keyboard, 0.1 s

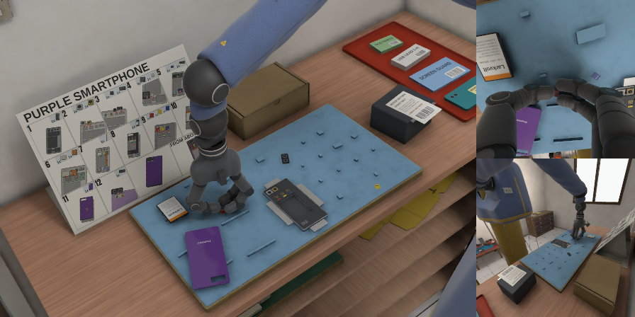R -116 1006 911, 0 100 -1, 93 0 37, 2, tips 0 -13 158, 15 9 159, -15 13 160. Camera 1034, -5 68 73, 100 8 0

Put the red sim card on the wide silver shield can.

> d5 r7 w1 q2 x2
